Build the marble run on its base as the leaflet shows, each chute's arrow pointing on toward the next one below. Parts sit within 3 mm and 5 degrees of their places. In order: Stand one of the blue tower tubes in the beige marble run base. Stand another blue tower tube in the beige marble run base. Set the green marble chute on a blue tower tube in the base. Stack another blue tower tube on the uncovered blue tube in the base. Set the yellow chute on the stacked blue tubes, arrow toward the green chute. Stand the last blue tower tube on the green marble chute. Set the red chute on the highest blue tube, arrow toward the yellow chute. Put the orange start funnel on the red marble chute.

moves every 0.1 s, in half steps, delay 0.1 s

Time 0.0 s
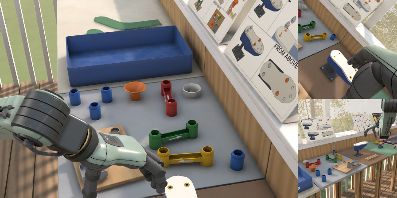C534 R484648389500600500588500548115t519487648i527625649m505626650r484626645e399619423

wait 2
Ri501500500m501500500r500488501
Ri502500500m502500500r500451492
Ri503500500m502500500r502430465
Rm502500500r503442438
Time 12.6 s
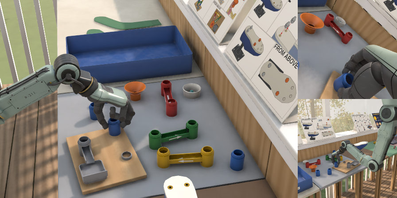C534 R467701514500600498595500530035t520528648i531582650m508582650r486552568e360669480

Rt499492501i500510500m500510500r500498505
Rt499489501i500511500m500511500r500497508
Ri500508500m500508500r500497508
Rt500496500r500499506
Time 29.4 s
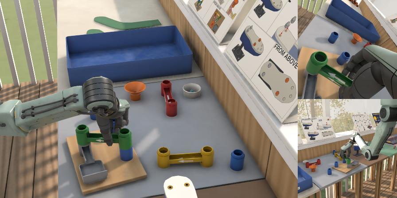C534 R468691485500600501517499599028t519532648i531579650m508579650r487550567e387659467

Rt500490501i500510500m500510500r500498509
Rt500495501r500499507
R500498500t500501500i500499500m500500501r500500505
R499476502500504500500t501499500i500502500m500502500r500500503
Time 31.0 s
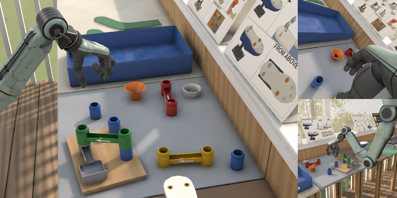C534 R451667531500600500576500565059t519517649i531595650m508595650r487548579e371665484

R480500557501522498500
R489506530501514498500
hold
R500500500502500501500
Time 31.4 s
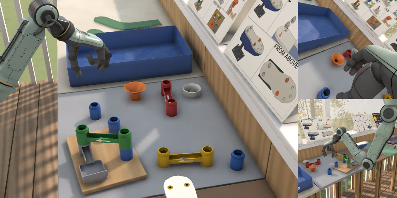C534 R447666542501600499585500553059t519517649i531595650m508595650r487548579e368666490

hold
hold
R500506500e500506500
R500520500e500518500
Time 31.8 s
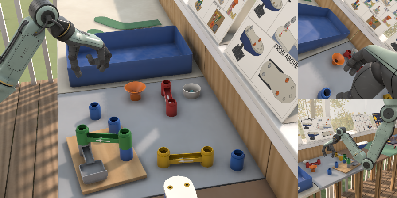C534 R447666542500600500585500553059t519517649i531595650m508595650r487548579e368666490

R500534500e500534500
R500546500e498542499
R500552500e494544498
R500548500e496542498
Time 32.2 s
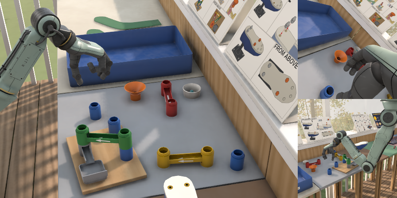C534 R447675542500600500585500553059t519517649i531595650m508595650r487548579e367672490

R498540499e500540500
R498538499e500540500
R500540500e500540500
R500540500e502540501
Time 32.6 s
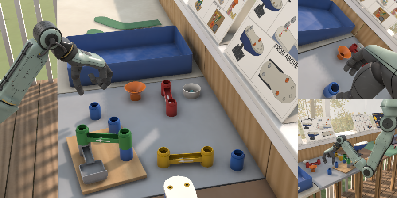C534 R447684542500600500585500553059t519517649i531595650m508595650r487548579e367681489

R500538500e502540501
R500532500e507538503
R500518500e509528504
hold
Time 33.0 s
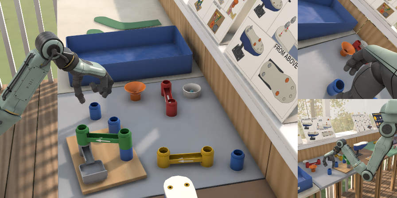C534 R447692542500600500585500553059t519517649i531595650m508595650r487548579e367690490

hold
hold
hold
hold
R500520500t501505500i500497500m500496500
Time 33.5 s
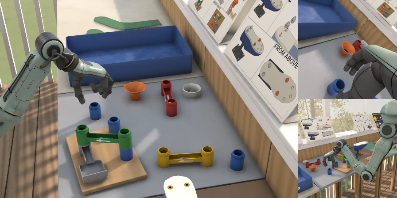C534 R447692542500600500585500553059t519517649i531595650m508595650r487548579e368692490

R500540500t501509500i500493500m500493500
R500546500t500511500i500490500m500490500
R500542500t500511500i500489500m500490500
R500536500t500510500i500489500m500489500
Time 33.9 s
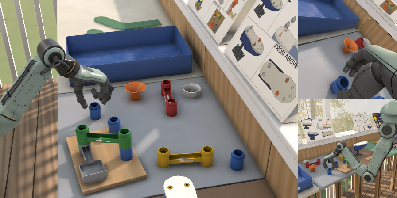C534 R447699542500600500585500553044t520525649i531588650m508588650r487548579e364693488

R500526500t500503499i500498499m500498499
R500516500t501513496i499495498m500495497r500501498
Rt502525492i498490497m500491496r500500496
Rt503528491i498487497m500488496
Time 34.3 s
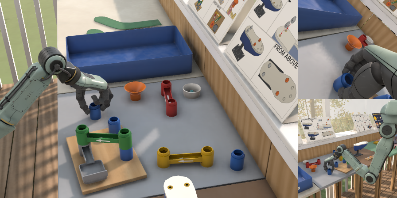C534 R447704542500600500585500553032t519531648i531582649m508582649r487548579e361694486

Ri498486497m500487496r500500497
Rt503527492m499486496r500500497
Rr500500497
Rr500501497
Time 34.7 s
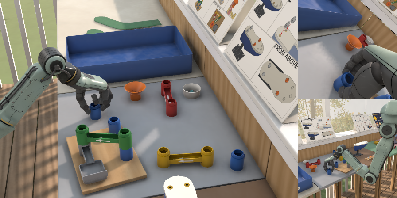C534 R447704542500600500585499553030t520532648i530581650m508581649r487549574e361694486

Rt503528491r500501497
R501498498
R503474493i499486496r500501497
R510448487500500500500
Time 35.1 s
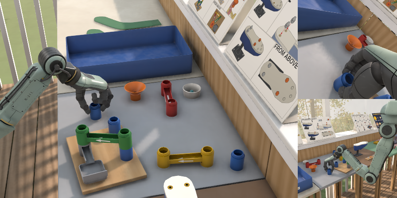C534 R447704542500600500585499553030t520532648i530581650m507581649r487549571e361694486

R523434467
R538432447t502527491r500502499
R546438435500500500500
R550444430
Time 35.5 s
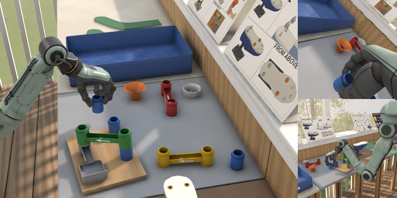C534 R452691534501600501585499553030t520532648i531581650m507581649r487551568e370691488

R552452426
R552462426
R540490443
R524514465
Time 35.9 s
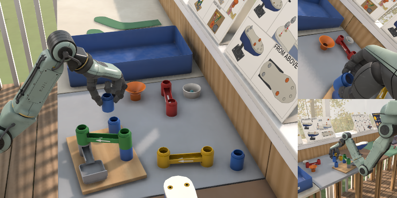C534 R463681519501600501585499553030t519532648i531581650m507581650r487552568e383687484

R509516484
hold
hold
hold
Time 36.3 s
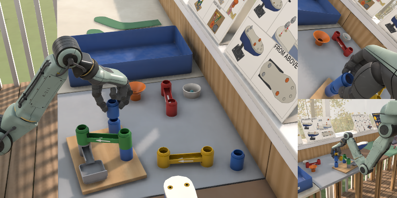C534 R466683514501600501585499553030t519532648i531581650m507581650r487552568e384687482

R500512500499500497500
R500524500
R500526500
R500520500
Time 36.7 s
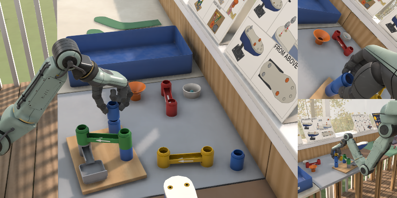C534 R467685514502600500585498553030t519532648i531581650m507581650r487552568e382688482

R500516500
R500514500
hold
hold
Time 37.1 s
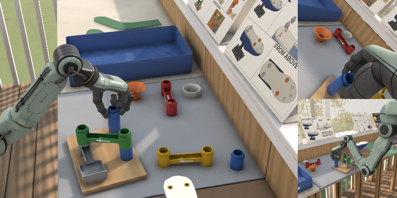C534 R467689514502600500585498553030t519532648i531581650m507581649r487552568e379689482

R500504500
hold
Rt502521494i498489497m501490496
Rt501507498i499496499m500496499
R500502500t500499500i500501500m499500500
Rm499500500
Ri500501500m500501500
Rt500500499i500501500m500501500
Rt500498500i500503500m500503500
